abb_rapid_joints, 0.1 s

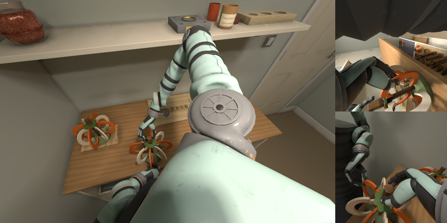R joints 82 77 -136 108 -1 35 72, 278 -275 190, -41 29 -87, 57 82 1, 37, tips 13 14 105, 18 64 106, 3 64 105. L joints 26 8 -78 94 46 -40 -63, 206 -192 116, 52 -52 -68, 72 69 2, 1, tips 14 -29 105, 18 -43 105, 7 -43 105. Torso joints 440. Base. Head -57 49. Camera 34 -68 750, 36 -55 -76, -84 -55 0
T_ROB_R: MoveAbsJ [82.3,77.1,-136.4,107.8,-0.6,35.1,72.2], vmax, fine, tool0;
T_ROB_R: g_MoveTo 37.4;
T_ROB_R: Set_thumb [12.7,14.3,104.6];
T_ROB_R: Set_index [17.5,64.3,105.6];
T_ROB_R: Set_middle [3.2,64.3,105.5];
T_ROB_L: MoveAbsJ [25.9,8.2,-77.9,94.5,46.0,-39.7,-63.5], vmax, fine, tool0;
T_ROB_L: g_MoveTo 1.2;
T_ROB_L: Set_thumb [14.1,-29.2,104.6];
T_ROB_L: Set_index [18.3,-43.4,104.5];
T_ROB_L: Set_middle [6.8,-42.6,105.2];
Set_torso [440.3];
Set_base [0.0,0.0,0.0];
Set_head [-57.0,49.0];

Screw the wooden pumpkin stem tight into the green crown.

T_ROB_R: MoveAbsJ [81.5,72.7,-133.1,102.8,-16.4,44.0,75.6], vmax, fine, tool0;
T_ROB_R: g_MoveTo 38.0;
T_ROB_R: Set_index [17.5,64.6,105.7];
T_ROB_R: Set_middle [3.2,64.8,105.4];
T_ROB_L: MoveAbsJ [25.2,7.9,-77.7,93.4,46.3,-39.1,-65.0], vmax, fine, tool0;
T_ROB_L: g_MoveTo 0.0;
T_ROB_L: Set_thumb [17.1,-45.2,99.6];
T_ROB_L: Set_index [17.8,-40.4,103.3];
T_ROB_L: Set_middle [3.8,-34.6,101.2];
Set_torso [445.3];
